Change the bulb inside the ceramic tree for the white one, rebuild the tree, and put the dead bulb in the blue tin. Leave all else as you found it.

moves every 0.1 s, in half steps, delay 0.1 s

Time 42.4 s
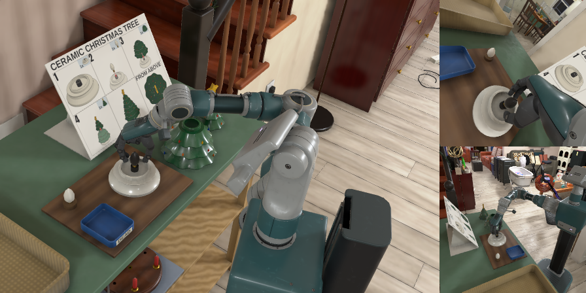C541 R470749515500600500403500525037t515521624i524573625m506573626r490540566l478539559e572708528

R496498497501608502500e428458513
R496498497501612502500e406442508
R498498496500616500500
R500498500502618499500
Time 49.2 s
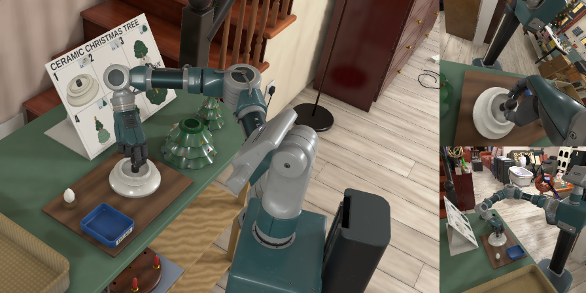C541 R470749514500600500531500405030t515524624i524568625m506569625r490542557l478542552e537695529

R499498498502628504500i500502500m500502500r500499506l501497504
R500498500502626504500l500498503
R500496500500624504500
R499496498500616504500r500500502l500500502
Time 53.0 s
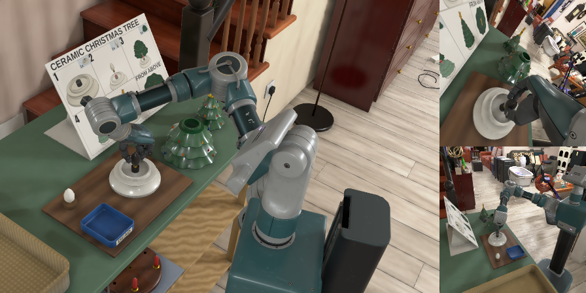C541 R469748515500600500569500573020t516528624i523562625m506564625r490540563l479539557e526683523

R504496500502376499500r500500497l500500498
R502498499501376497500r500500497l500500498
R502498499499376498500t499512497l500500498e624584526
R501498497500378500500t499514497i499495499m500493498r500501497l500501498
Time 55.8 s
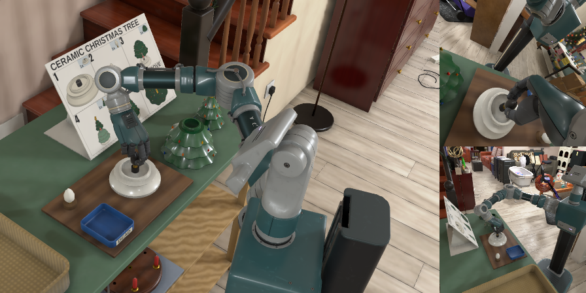C541 R470747514500600500561500421019t515528624i523561625m507564626r490542556l478542551e530692527

R501498497
R501502497501496502500
R503502496500476500500
R503500496500450500500e475488490
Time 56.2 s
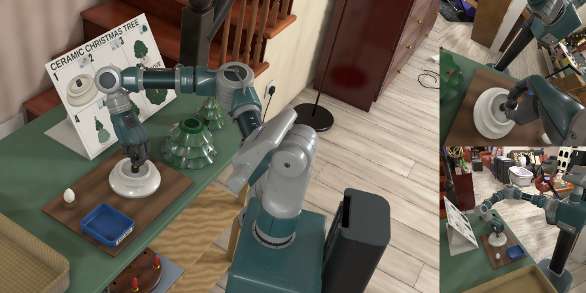C541 R470748514500600500563500422019t515528624i523561625m507564626r490542556l478542551e530692527

R501500497500424500500
R501498497500410500500e465480484
R503498496501412497500e472476485
R503498496501422497500e481468485
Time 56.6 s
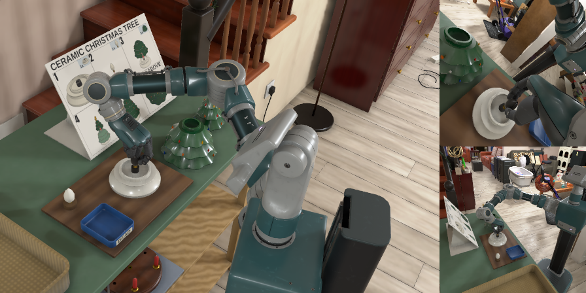C541 R470748514499600500594500465019t514528624i523561625m507564626r490542556l478542551e524690524

R504498498502440499500
R504496498500460500500t502514496i500496499m499492496r500501500e497484495
R504494498500480500500
R504494498
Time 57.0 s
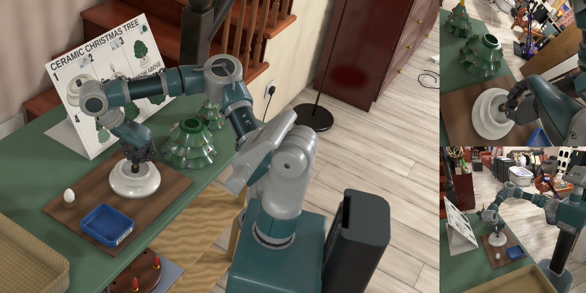C541 R470747514500600500600500503019t515529624i524561625m506565626r490543556l478542551e522684522

hold
R503496496
hold
hold
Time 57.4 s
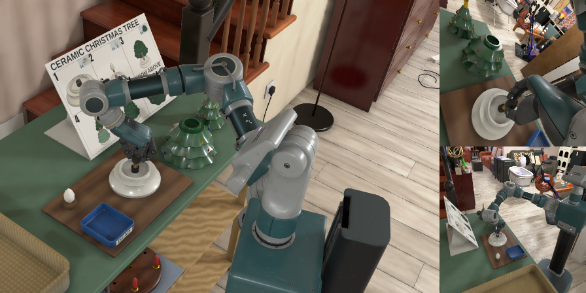C541 R470747514499600500600501503019t515529624i524561625m506565625r490543556l478542551e522684522

hold
R502484499e500484496
R502470495e500472491
R495464471494506501500e495474489
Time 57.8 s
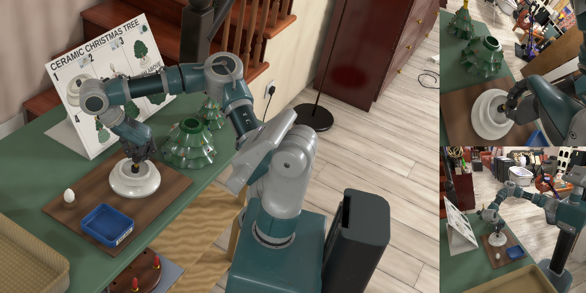C541 R470745515500600500600500503019t515529624i524561625m506565625r490543556l478542551e522683522

R485474443483514502500e488488490
R477492416473522504500e483500493
R472508398470526506500e479510494
R470518390468526507500e480514496
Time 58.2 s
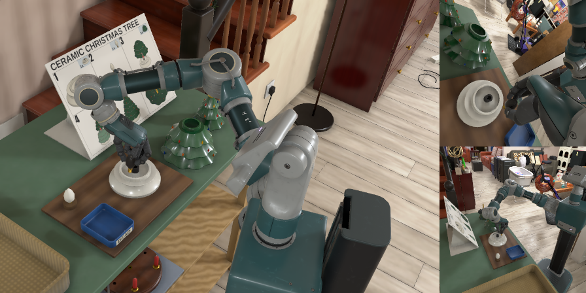C541 R466742499496599485599502490019t515529624i524561625m506565625r490543556l478542551e519680519

R469518386466528508500e481532503
R471520385463528507500e486542507
R472522389463528507500
R475526399468524507500e490546507
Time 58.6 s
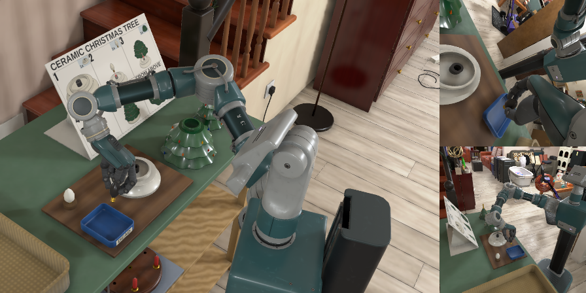C541 R459745476487593464596502470019t515529624i524561625m506565625r490543556l478542551e515686519

R478530415472520507500e493550508
R487534446482514504500e497546508
R496532478e502540508
R502522495e503526505
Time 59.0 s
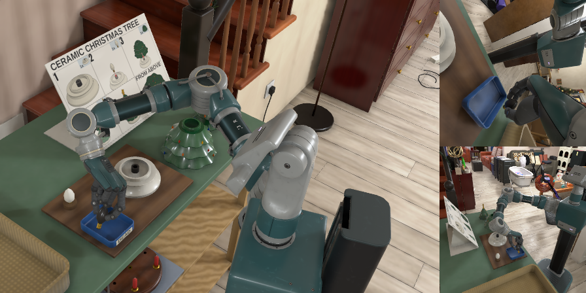C541 R456751464481587455592500461019t515529624i524561625m506565625r490543556l478542551e513694520

Re504516505
hold
hold
R501500497
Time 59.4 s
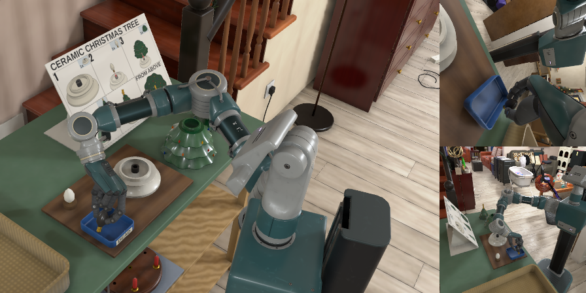C541 R456752464481587454592500461019t515529624i524561625m506565625r490543556l478542551e513696521

hold
hold
R501500497
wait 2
R503506505
R505516511
R505526515
R504532513
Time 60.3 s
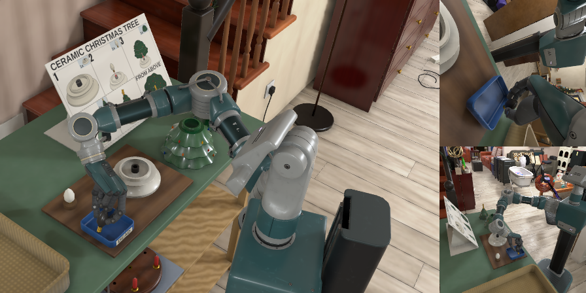C541 R456754465481587454592500461019t515529624i524561625m506565625r490543556l478542551e514697521

R506530513
R506524513
R507518514
R507520514500500500500e509504505
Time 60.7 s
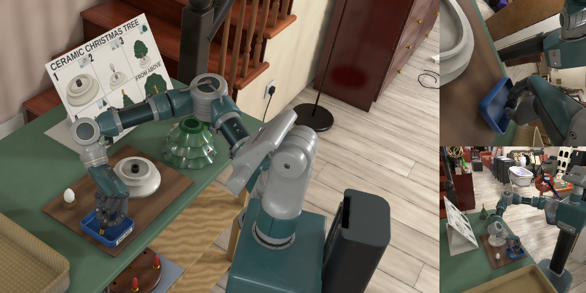C541 R457760469480587454592500461019t515529624i524561625m506564625r490543556l478542551e515700522

R508520512e506504504
R506516508e506504504
R504510505e504504503
hold
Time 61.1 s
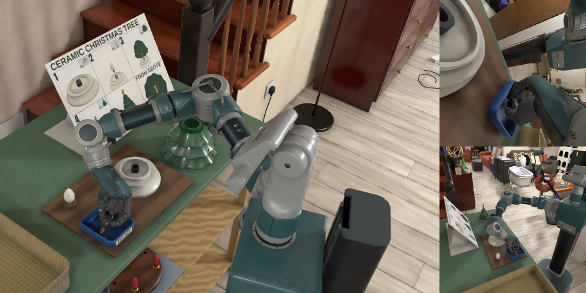C541 R458763471480587454592500461018t515529624i524560625m506565625r490543556l478542551e516700523

hold
hold
Rt500509498i499497499m500494499
R501502497500502500500t500503500i500499500m500498500
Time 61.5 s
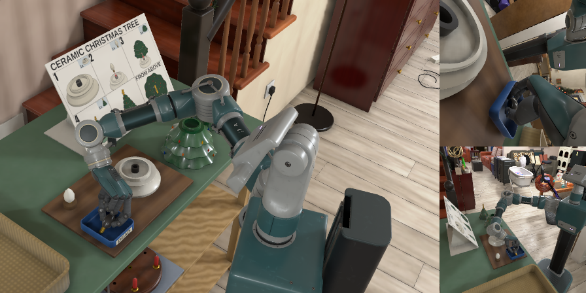C541 R458764472480587454592500461018t515529624i524560625m506565625r490543556l478542551e516701523

Rt500499500i500501500m500501500
R501498497500500500500t500499500i500501500
R501486497t500499500i500502500m500502500
R501468497t500498500i500503500m500502500
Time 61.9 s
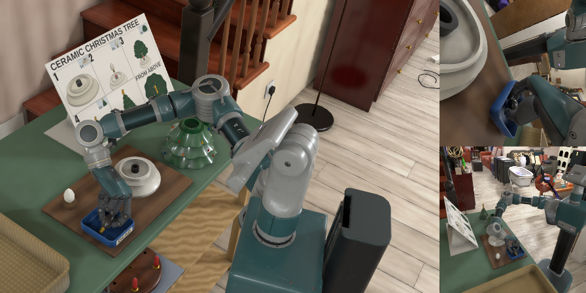C541 R458763472480587454592500460022t515527624i524562625m506567625r490543556l478542551e516701523

R499438498502502499500t500494500i500508500m500506500r500499501l500499501
R492416502505508497500t500489500i500514501m500511500r500499502e504468498
R469422509513526489500t500488500i500515501m500512500r500498506l501498505e490460489
R448442517521544479500i500511500r500499504l501499503
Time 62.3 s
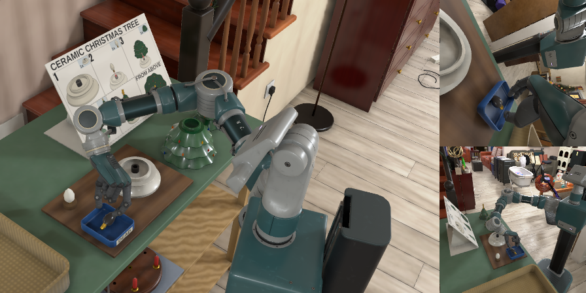C541 R456749473480589459589499454043t515518624i524575626m506577625r490541558l478541552e517695522

R433468522524556472500l501498506
R427484524526560472500r500498503
R426494523527560473500r500498503l500499504e448482466
R426494523527558473500r500499503e445484460
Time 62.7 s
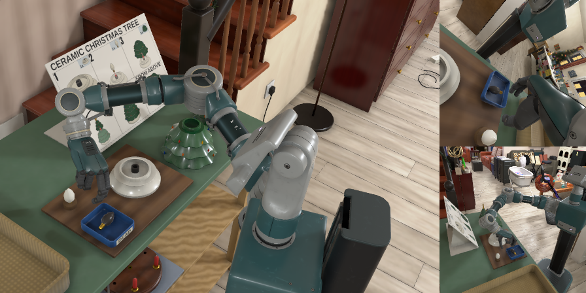C541 R443745478486597479567494426052t515513624i524580625m506581625r490540562l479539558e510691518

R435492521526554476500e448496463
R444496518522546481500r500501501e458508469
R463502511514532488500r500501501e470508479
R480508505508518494500r500501501
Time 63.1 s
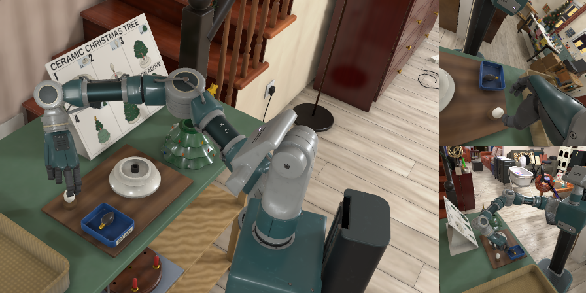C541 R430745484499600498534499406052t515513624i524580625m506581625r490540565l478539559e498690509

R494506501
R499502498502502499500r500500501
hold
hold
hold
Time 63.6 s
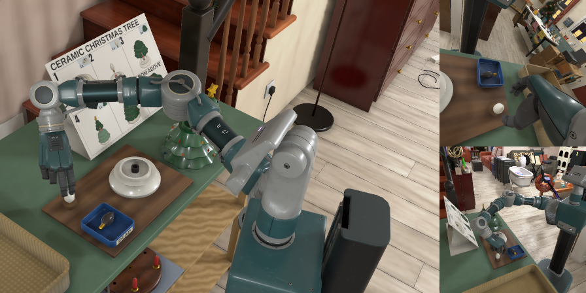C541 R429746484500600500531500405052t515513624i524580625m506581625r490540566l478539559e497690509

R504512503t500505500i500495500m500495500
R507526505
R508546507t500505500i500495500
R507556505t500504500i500495500m500495500
R504554505t500504500i500496500e499522503
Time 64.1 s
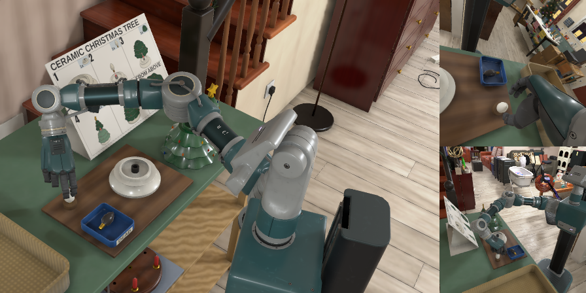C541 R430752486500600500531500405042t515518624i524575625m506576625r490540566l478539559e498695510

R503540501t500504500i500496500m500496500
R501520497t500504500i500496500m500496500
Rt500504500i500496500m500496500
Rt500504500i500496500m500496500
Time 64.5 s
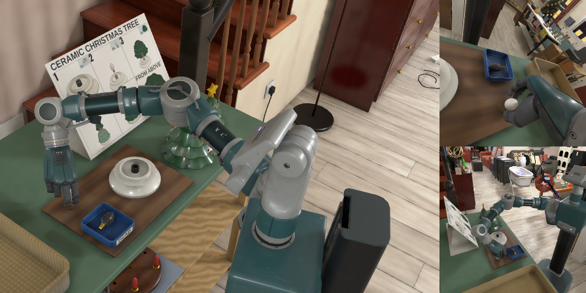C541 R430759486500600500531500405032t515523624i524570625m506570625r490540566l478539559e497696510

Rt500504500i500496500m500496500
Rt500504500i500496500m500496500
Rt500505500i500496500m500496500
Rt500505500i500496500m500496500
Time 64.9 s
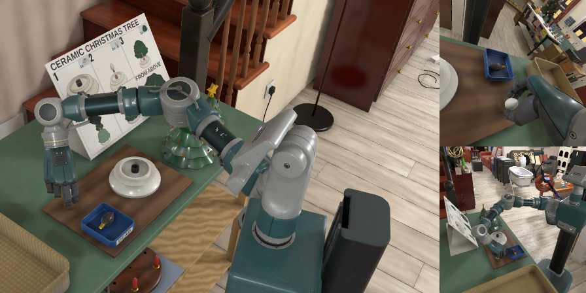C541 R430759486500600500531500405023t515527625i524565625m506566625r490540566l478539559e497696510

R502496499t500500499i500496500m501500500
R502486499t500503499i499499500m500499500
R504472500t501509497i499498499m500496498r500500498l501500499
R513450505500494500500t501515496i499496498m500494497r500500497l501501497
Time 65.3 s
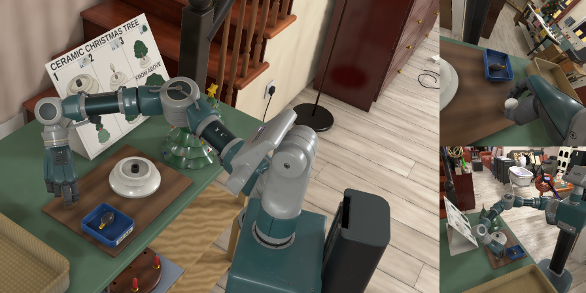C541 R430758486500600500531500405022t515527624i524563626m506565625r490540566l478539559e497696510

R528438515500486500500t501511498m500495498
R555446535500472500500r500500497l501501497e532472520
R580466554502460499500r500500497l501500498e548478530
R593478568502454499500t501511497i499495499m500494498l500500498e555486535
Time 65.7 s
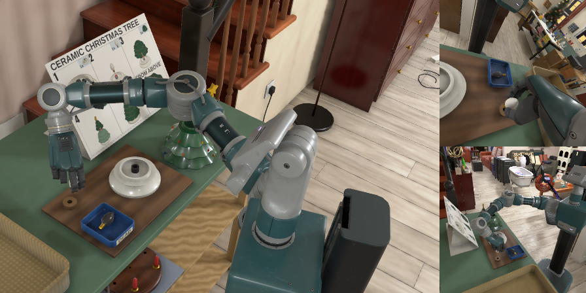C541 R438748491500600500544500410020t515529624i524563625m506565625r490540562l479540556e504690514

R596480569499452498500t501513497i499494499m500493498r500500497l500500498e560494535
R595478567499450498500t501514496i499494498l500500498e563496534
R594478565501452497500r500501497l500501498e567498532
R587482560502456499500m499493497l500501498e561498528
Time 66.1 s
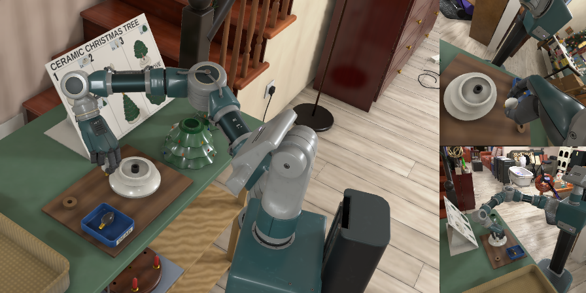C541 R457743505499600500571500430019t515530624i524563625m506565625r490540559l479540553e517689521

R574488551501462497500r500501498e552492519
R547504533501476497500e532496511
R522518514501488497500r500501499l500501499e513502505
R507520501
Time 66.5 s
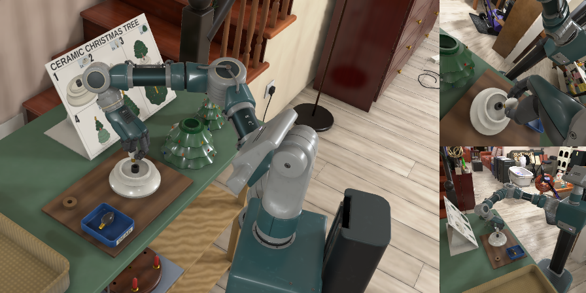C541 R469743514499600500584500446019t515530624i524563625m506564625r490541557l478541552e525688524

hold
Rr499501499
hold
hold
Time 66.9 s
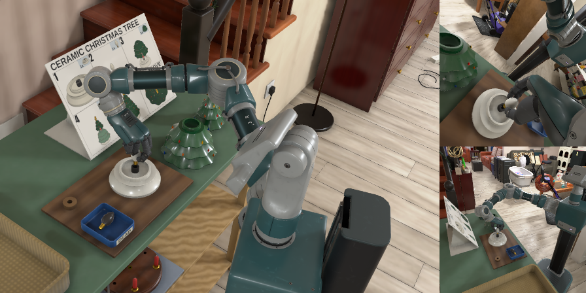C541 R470745514500600500585500447019t515530624i524563625m506564625r490542556l478542551e525689524

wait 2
R501500497
R499504498
R500508500
R500512500
R501512497
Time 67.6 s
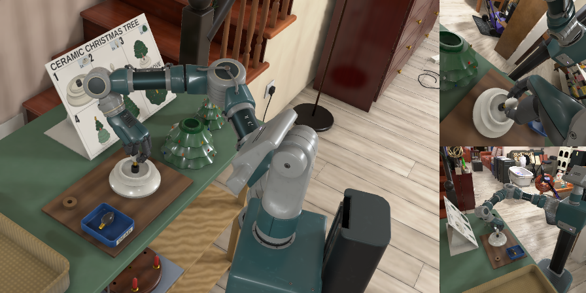C541 R469746515500600500585500447019t515530624i524563625m506564625r490542556l478542551e524689524

R501512497
R501510497
R501510497
R501508497
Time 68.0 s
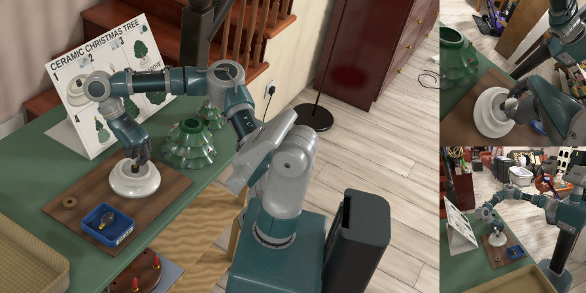C541 R469749515500600500585500447019t515530624i524563625m506565625r490542556l478542551e524690524

hold
R501498497
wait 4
Rt500513496r500501500
R502500499500504500500
R502500499501524502500
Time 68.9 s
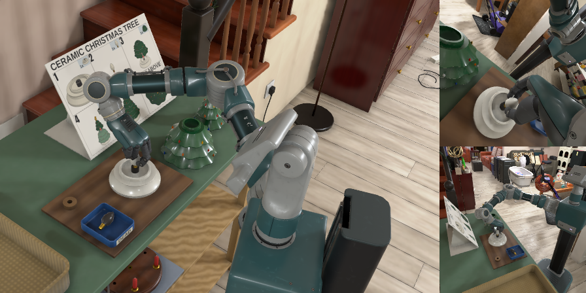C541 R469749515500600500585500447019t515530624i524563625m506565625r490543556l478542551e524690524

R502500499501552502500
R502500499501586502500
R502500499501610502500e569516522
R502500499499622503500
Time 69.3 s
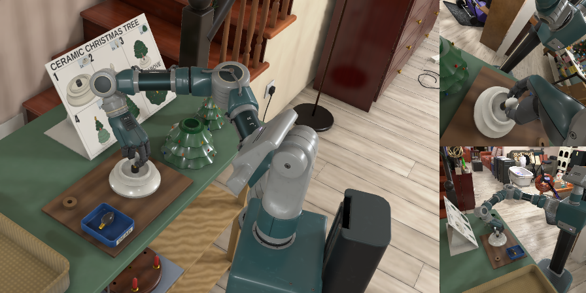C541 R469749515500600501564500423019t515530624i524563625m506565625r490543556l478542551e529692526

R503500501499624503500
R503502501499626503500
R503502501501626502500
R503502501501624502500
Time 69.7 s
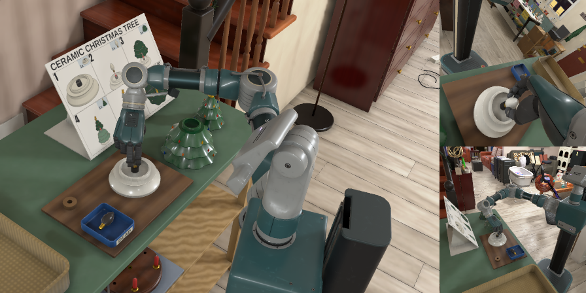C541 R470749515500600500484500401019t515530624i524563625m506565625r490543556l478542551e549698530

R503502501502620504500
R503502501502612504500
R502500499501606502500
R500500500501602502500e545530487
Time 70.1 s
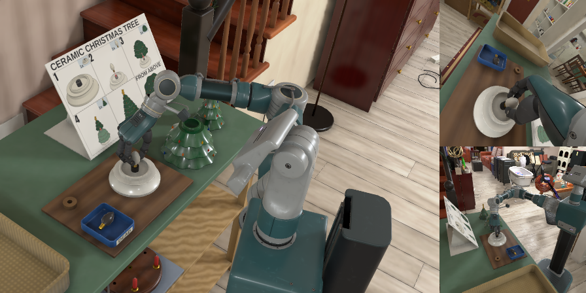C541 R470749515500600500412500452019t515531624i524564625m506565625r490543556l478542551e571708529

R501500497501600502500
R501500497502600504500
R499500498501600502500
R499500498501600502500
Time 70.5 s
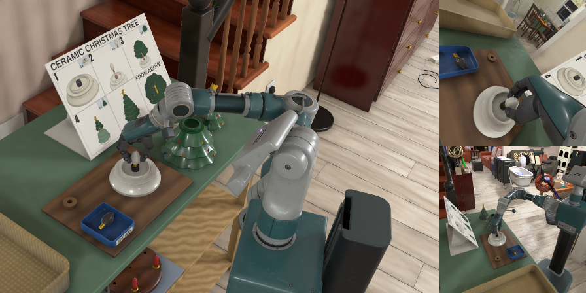C541 R470749515499600500402499519019t515531624i524564625m506565625r490543556l478542551e573709528

R499500498500604500500
R498500496501610502500e414450511
R498500496501616502500
R498500496501622502500e377432498
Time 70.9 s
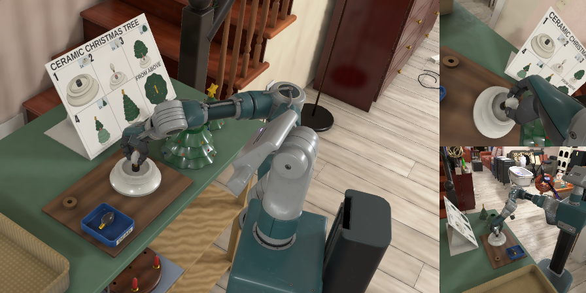C541 R470750515499600500432500574019t515530624i524563625m506565625r490543556l478542551e562704530

R498500496498624501500
R500500496498624501500e383452479
R500500496499618498500
R499500494499600498500e422476478
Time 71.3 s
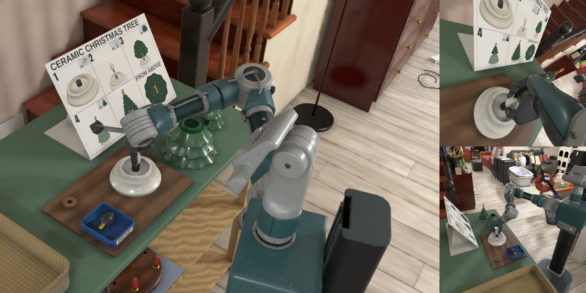C541 R469750515498600500510500599019t515531624i524563625m506565625r490543556l478542551e539692529

R499500494497578499500e448478481
R501500493498554501500t501511497i499492498m500491497
R502500495498534501500
R502500495497516499500
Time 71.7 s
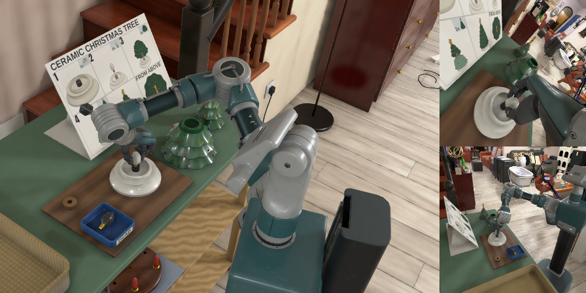C541 R469750515499600502565499576019t515531624i524563625m506565625r490543556l478542551e526688524

hold
hold
Rt501510497i498494498m500493497
R500500496498498501500t500504499i499497499m500497499
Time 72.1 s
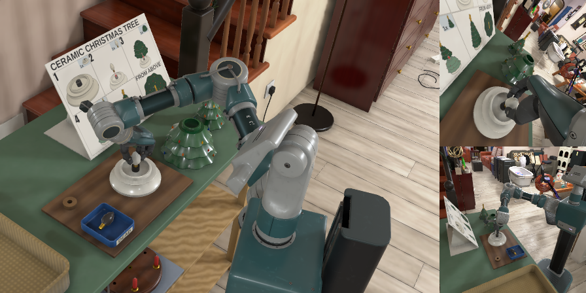C541 R469750515500600501568499573019t515530624i525563625m506565625r490543556l478542551e525688524

R500500496498496501500t500499500i500501500m500501500
R500500496498492501500t500499500m500501500
R500500496498472501500t500498500i500501500m500502500
R501500497500448500500t500497500i500502500m500502500e531498509
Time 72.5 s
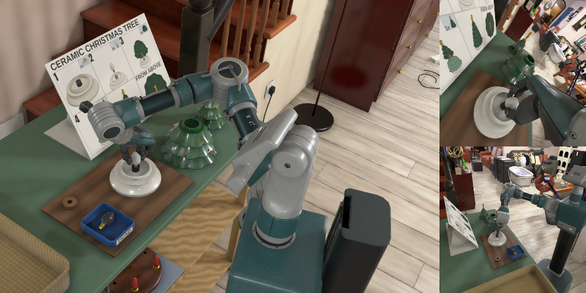C541 R469750515500600501565500576022t515529624i525565625m506567625r490543556l478542551e526688525

R503500496500418500500t500495500i500504500m500504500
R504498498500398500500t500494500i500507500m500506500r500500503l500500503
R504498498500386500500t500495500i499505500m500504500r500499504l501498505
R504498500502384499500m500501500r500498507l500499503
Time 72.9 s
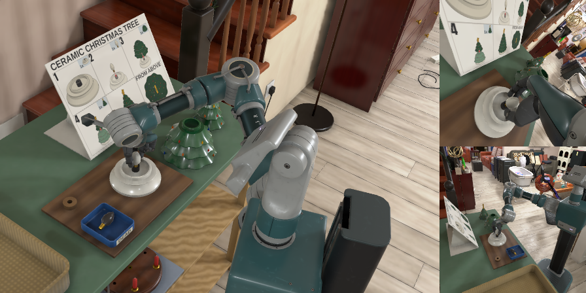C541 R469750514499600500521500598031t515525624i525569625m506571625r490543557l478542551e535689527

R504498498502384499500l501498505
R504498498500384500500r500500503
R502498499500386500500r500500502
R502500499500388500500r500500502l500500502
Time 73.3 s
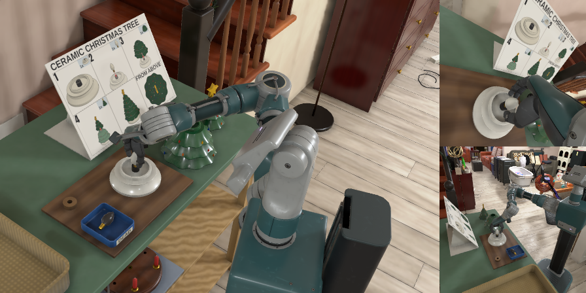C541 R469750514500600500436500577035t515522624i524572625m506572625r490541564l479539558e563703530

R502500499500394500500
R502498499498398501500r500499501
R500498500498402501500r500499501
R500498500498404501500
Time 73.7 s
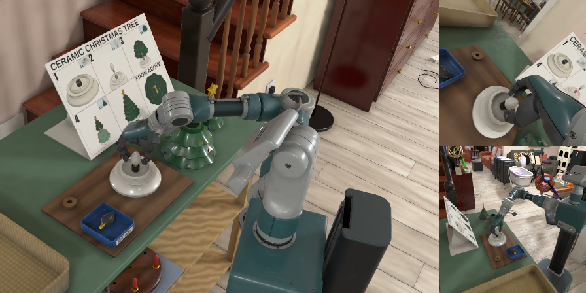C541 R470750514500600501403500523036t515522624i524572625m506572625r490541565l478539559e573709528

R500500500497402499500
R499498498497398499500
R498498496499396498500
R500498496500390500500
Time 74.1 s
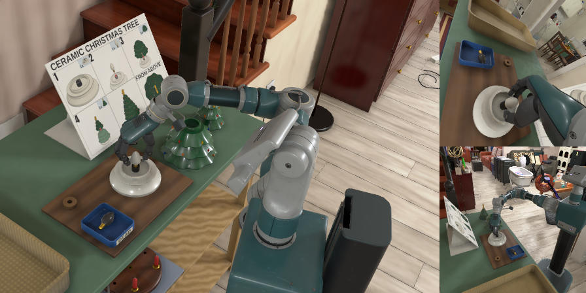C541 R470750515500600500410500456036t515522624i524572625m506572625r490540566l478539559e570707529

R500498496500386500500e412452507
R501498497500384500500
R501496497499382498500e391452495
R502500495499382498500
